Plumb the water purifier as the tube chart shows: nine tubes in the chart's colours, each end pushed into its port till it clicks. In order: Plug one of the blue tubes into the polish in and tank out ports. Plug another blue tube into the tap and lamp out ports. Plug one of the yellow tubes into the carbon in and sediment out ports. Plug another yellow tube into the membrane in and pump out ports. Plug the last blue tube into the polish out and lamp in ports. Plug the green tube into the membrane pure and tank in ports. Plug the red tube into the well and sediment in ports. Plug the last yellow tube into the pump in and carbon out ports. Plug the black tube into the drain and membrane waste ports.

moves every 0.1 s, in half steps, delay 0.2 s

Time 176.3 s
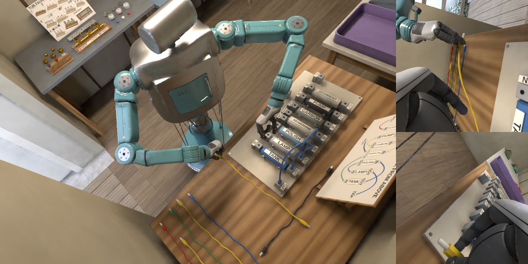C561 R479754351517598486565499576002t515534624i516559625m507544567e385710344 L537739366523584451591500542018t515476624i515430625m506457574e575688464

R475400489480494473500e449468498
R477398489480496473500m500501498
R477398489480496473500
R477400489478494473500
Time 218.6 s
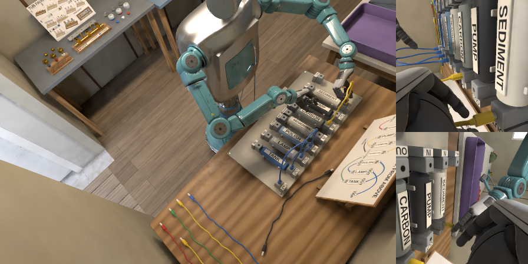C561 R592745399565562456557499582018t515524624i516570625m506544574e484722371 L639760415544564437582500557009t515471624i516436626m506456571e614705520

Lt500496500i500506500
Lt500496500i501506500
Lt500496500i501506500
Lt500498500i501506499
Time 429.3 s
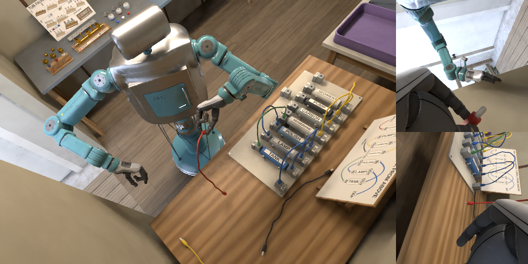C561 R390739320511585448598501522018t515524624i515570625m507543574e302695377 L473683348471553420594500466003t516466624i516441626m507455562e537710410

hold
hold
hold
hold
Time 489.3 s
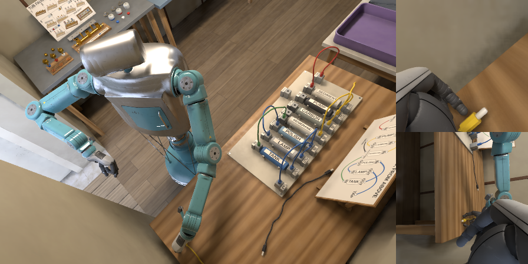C561 R350739333490584447598500482018t515524624i515570625m506544574e272691400 L430784259500600500566500575016t515475624i515432625m507457574e470724343

Lt500495500i500504500
Li500505500
Lt500496500i501505500
Lt500496500i501506500
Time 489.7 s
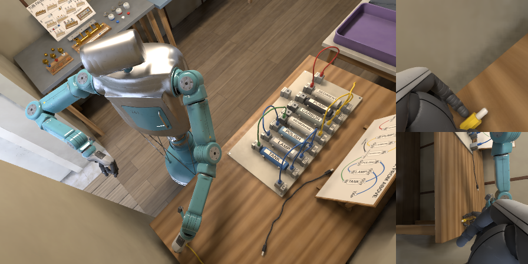C561 R350739333490584447598500482018t515524624i515570625m506544574e272691400 L430784259500600500566501575010t515471624i515435626m507457574e470724343

Lt500496500i501507500
Lt499500500i501507500
Lt500495498i501508497
Lt501488496i502513495m500500497
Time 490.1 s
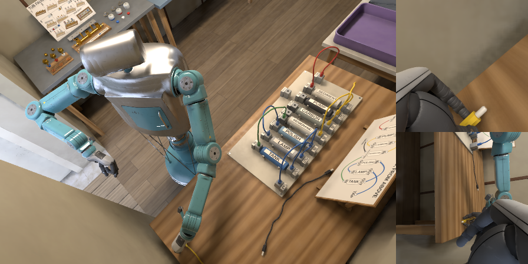C561 R350739333490584447598500482018t515524624i515570625m506544574e272691400 L430783259500600499566501575004t516467625i516438626m507457574e470724343

Lt502481494i503517493
Lt502482494m500500497
Lm500500497
Lm500500497
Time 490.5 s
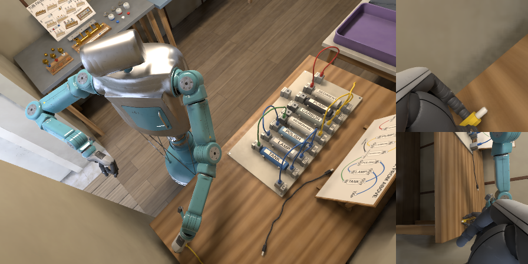C561 R350739333490584447598500482018t515524624i515570625m506544574e272691400 L430784259500600499566501575003t515466624i516441626m507456572e470724343

Li502517493m500500497
hold
Lm500500497
hold
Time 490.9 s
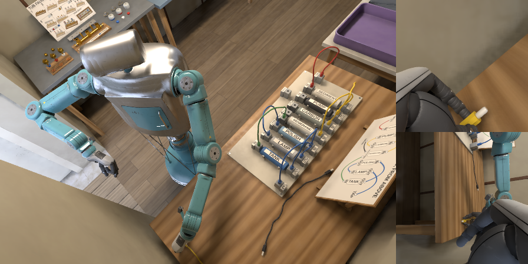C561 R350739333490584447598500482018t515524624i515570625m506544574e272691400 L430783259500600499566501575002t515466624i516441626m507456568e470724343

hold
L503504501i503517494m500500497
L503498501
L503488503
L499468504500502500500m500499499
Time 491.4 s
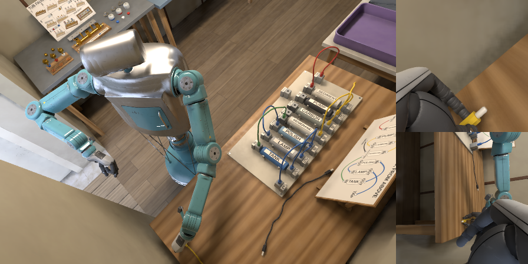C561 R350739333490584447598500482018t515524624i515570625m506544574e272691400 L430784259500600499566501575002t515466624i516441625m507456565e470724343

L497452505498504501500
L499436509494508500500
L498428513489514499500
L497422516483522499500
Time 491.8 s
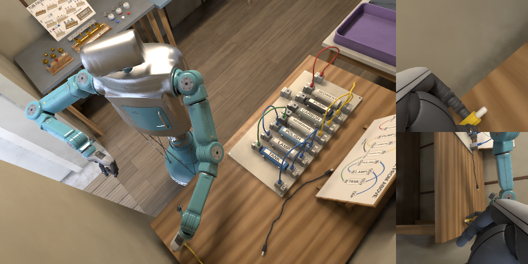C561 R350739333490584447598500482018t515524624i515570625m506544574e272691400 L430777260500600499567501574003t515466624i516441626m507455563e473724343

L496422518480526498500
L494424521478528499500
L495426523478530499500
L494428527478532499500
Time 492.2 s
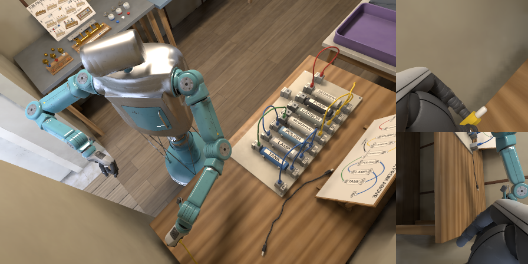C561 R350739332490584447598500482018t515524624i515570625m506544574e272691400 L429763262500599489576507565003t515466624i516441626m507455563e481724346

L494430532477532499500
L491430535477530499500
L491432537478530499500
L492432539478530499500
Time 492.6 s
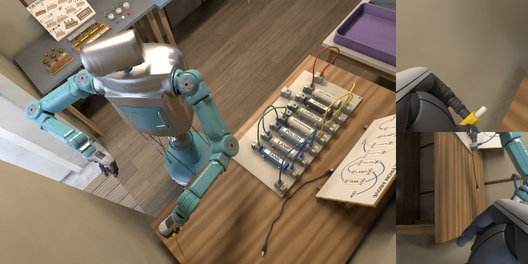C561 R350739332490585447598500482018t515524624i515570625m506544574e272691400 L428745268496595470590517541003t515466624i516441626m507455563e489722348

L492432539477530499500
L492432539477532499500
L491432537478532499500
L491432537478530499500
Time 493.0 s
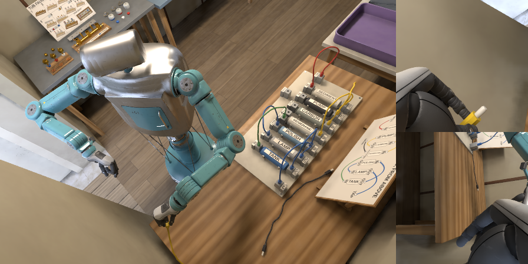C561 R350739332490584447598500482018t515524624i515570625m506544574e272691400 L426730276489589455596521517003t515466624i516441626m507455563e496720350

L491432537477530499500
L494432538477530499500t503483494
L492432539478530499500
L491432537478530499500
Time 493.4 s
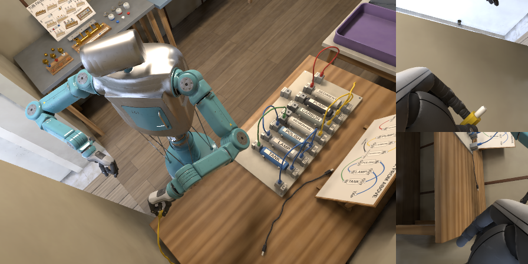C561 R350739332490584447598500482018t515524624i515570625m506544574e272691400 L423715284478580444597520491003t515466624i516441626m507455563e500716349

L491434537477532499500
L492438539477532499500
L491442543477530499500
L487450551478530499500
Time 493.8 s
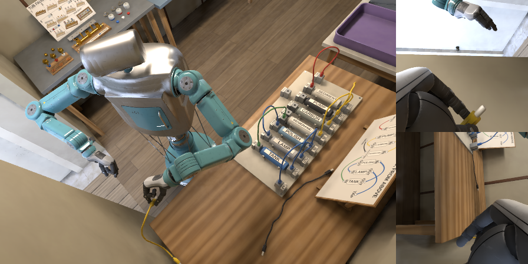C561 R350739332490584447598500482018t515524624i515570625m506544574e272691400 L421700292465570438593516466003t516465624i516441626m507455563e501711348

L487456555478530499500
L487466555480526498500
L487474551483522499500
L489482537487518500500
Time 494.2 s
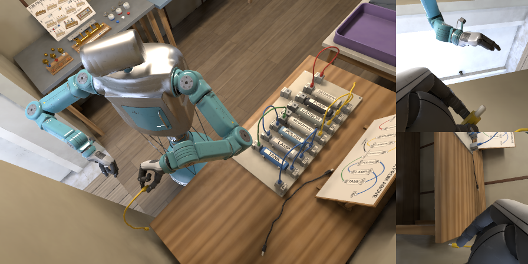C561 R350739333490584447598500482018t515524624i515570625m506544574e272691400 L418688302452559436583507444003t516465624i516440626m507455563e502708346

L493490523492512501500
L497496509
L499498503
hold
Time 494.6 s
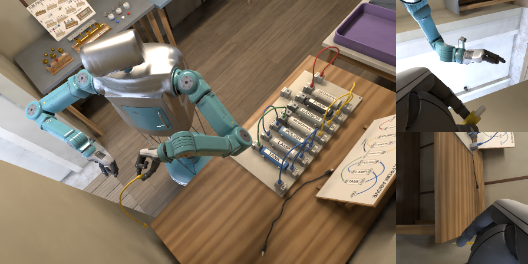C561 R350739333490584447598500482018t515524624i515570625m506544574e272691400 L416684310444554437575500434003t516465624i516440626m507455563e501707345

L500500500
hold
hold
L502500499
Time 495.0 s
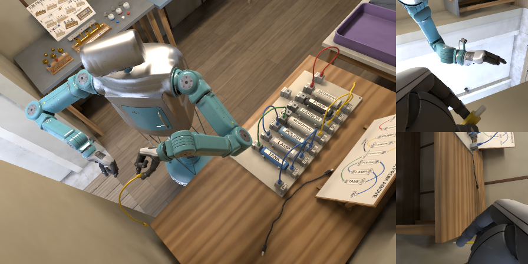C561 R350739332490584447598500482018t515524624i515570625m506544574e272691400 L416683311443553437574500433003t516465624i516440626m507455563e501707345

hold
hold
hold
hold
hold
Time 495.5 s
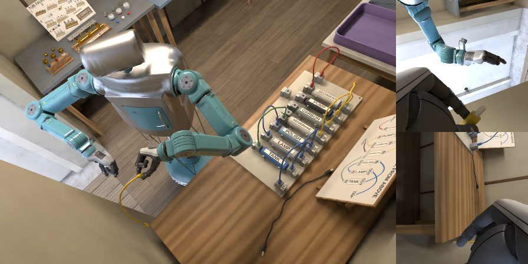C561 R350739333490584447598500482018t515524624i515570625m506544574e272691400 L416683311443553437574500433003t516465624i516440626m507455563e502707346

hold
B499501503
B495503512
B490507526
B484511541
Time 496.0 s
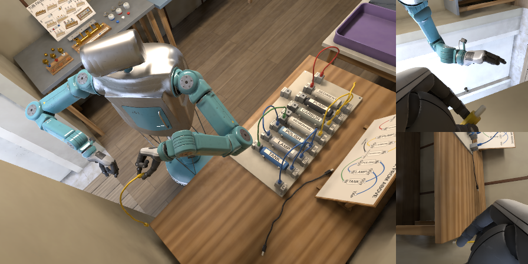C561 R351739332491585447598500482018t515524624i515570625m506544574e272691400 L417683311444553437575500434003t516465624i516440626m507455563e502707346

B480515554
B476517563
B474518567
B474517568
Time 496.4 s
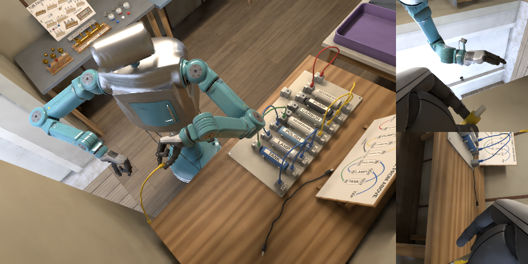C561 R368739332497585447600500494018t515524624i515570625m506544574e282691390 L435683319451553431582500443003t516465624i516440626m507455563e516707364

B476517565
B478515558
B482513548
B487509535
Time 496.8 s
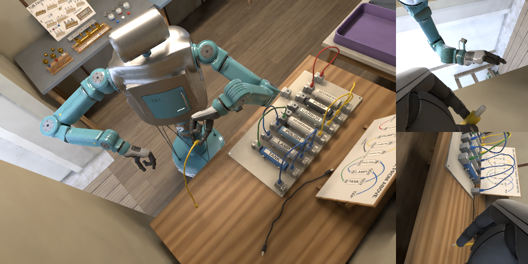C561 R401739338509585447599500517018t515524624i515570625m506544574e301691375 L470683341469553421593500463003t516465624i516440626m507455563e536707399

B493505520
hold
hold
hold
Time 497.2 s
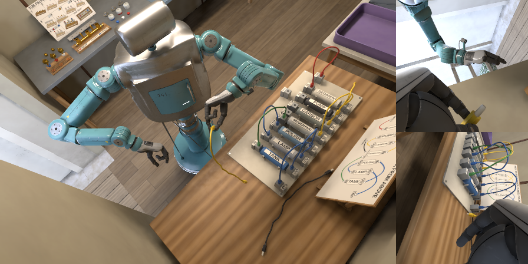C561 R413739343514584448597500526018t515524624i515570625m506544574e313691369 L482683352476553419596500472003t517465624i516440626m507455563e544707419

hold
hold
hold
hold
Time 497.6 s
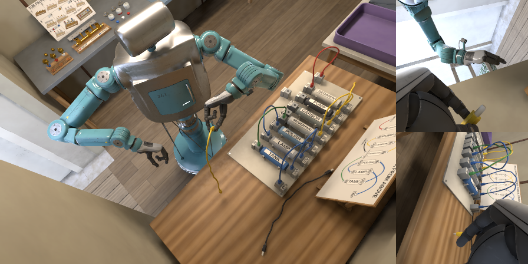C561 R413739342514584448597500526018t515524624i515570625m506544574e313691369 L481683351476553419596500472003t517465624i516440626m507455563e544707419

hold
R505502496 L500504500
R512506492499500498500 L500510500
R522512484499502496500 L500518500
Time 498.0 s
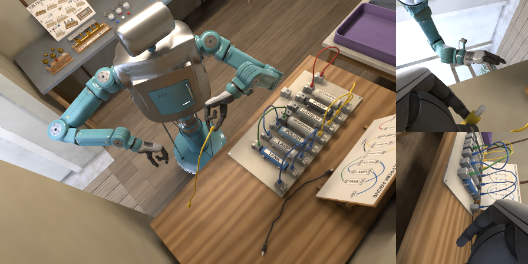C561 R413739342514584448597500526018t515524624i515570625m506544574e313691369 L481683351476553419596500472003t517465624i516440626m507455563e544707419

R532516477498504494500 L498524501
R540518470497504492500 L498530501
R545520464499504492500 L500534500
R549524463499502492500 L499538498500502500500
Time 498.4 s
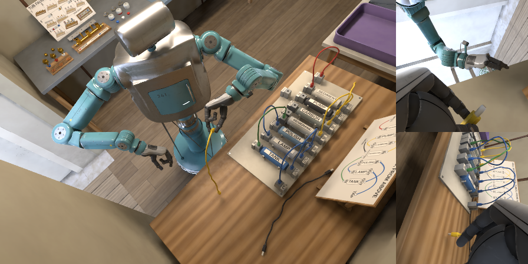C561 R419742338516584447597497524018t515524624i515570625m506544574e317694367 L481688351476553419596500472003t517465624i516440626m507455563e543709421

R549524465497502491500 L497540497
R547524465497504491500 L495540491
R546528466497504491500 L495542485
R542534467497504491500 L493544479
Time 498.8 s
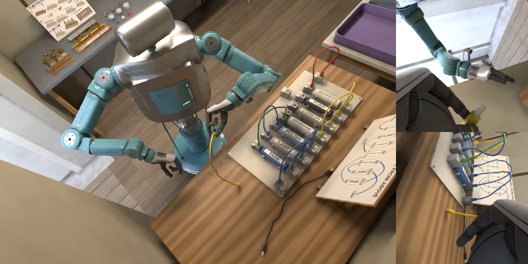C561 R428746331519582446597492522018t515524624i515570625m506544574e325700362 L481695351475553419596500471003t517465624i516440626m507455563e543714425

R537542473497504492500 L492546477
R530548477497504492500 L492540477
R527550480497504491500 L494536481
R523548482497504491500 L496524487
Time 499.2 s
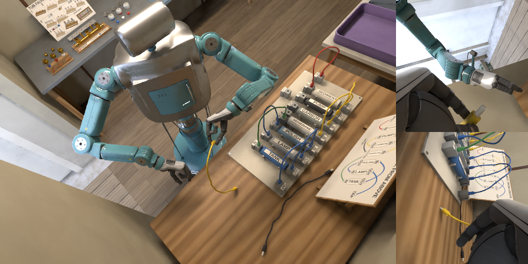C561 R438755323523580444597486519018t515524624i515570625m506544574e334708360 L479705346475553419596500471003t517465624i516440626m507455563e540718426

R518542485 L497516491
R512530492499502496500
R509518495
R503508497
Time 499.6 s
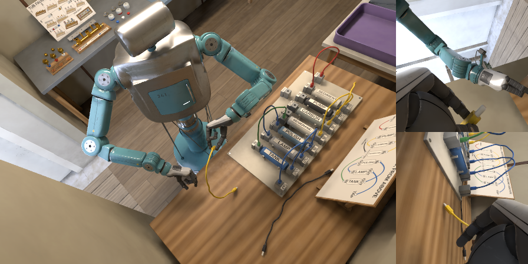C561 R443765320526578443597481517018t515524624i515570625m506544574e339715361 L478710343475553419596500471003t517465624i516440626m507455563e538721426

R502502499499500498500
hold
hold
hold
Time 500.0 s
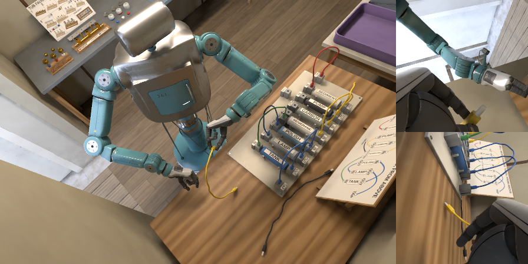C561 R444766319526577442596480517018t515524624i515570625m506544574e341717362 L478710343475553419596500471003t517465624i516440626m507455563e538721426

hold
hold
L499500498
hold
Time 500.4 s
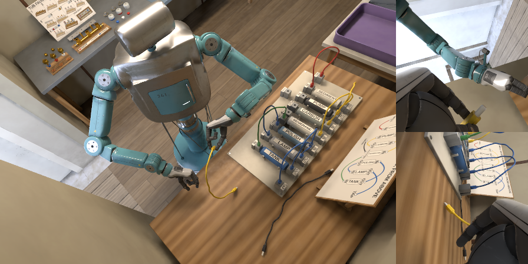C561 R444766319527577442596479517018t515524624i515570625m506544574e341717362 L478710343475553419596500471003t517465624i516440626m507455563e538721426

hold
hold
hold
hold
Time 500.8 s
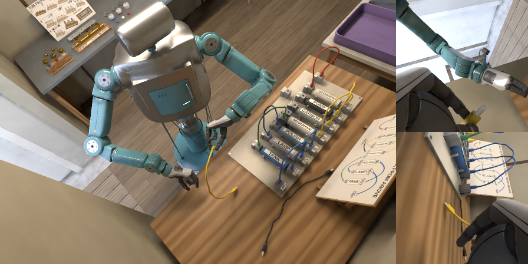C561 R444766319527577442596479517018t515524624i515570625m506544574e341717362 L478710343475553419596500471003t517465624i516440626m507455563e538721425

hold
R512498504 L508496504
R526496508500498500500 L517494507
R545494515 L529490511
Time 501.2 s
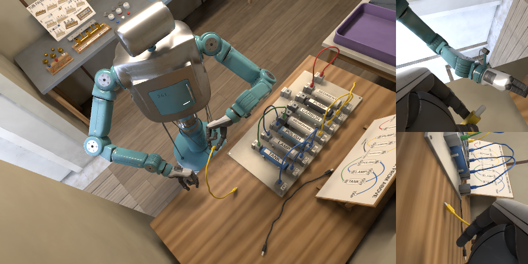C561 R444766319526577442596479517018t515524624i515570625m506544574e341717362 L478710343475553419596500471003t517465624i516440626m507455563e538721425

R559490518499496498500 L539486515
R565490523499496498500 L546484516
R566488522499496498500 L547484516
R566490522499496498500 L547490516
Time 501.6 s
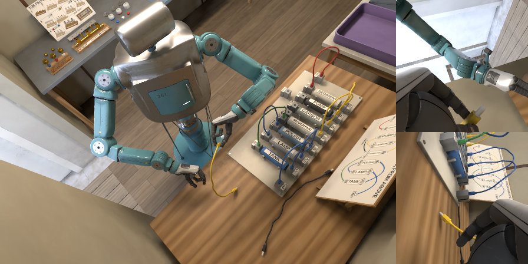C561 R454764323528577443596479519018t515524624i515570625m506544574e347720361 L485707346475553419596500471003t517465624i516440626m507455563e541719429

R566490522499496498500 L548496518
R566490522499496498500 L548500518
R566490520499496498500 L546500516t501484494i502518493
R563498513 L536500513
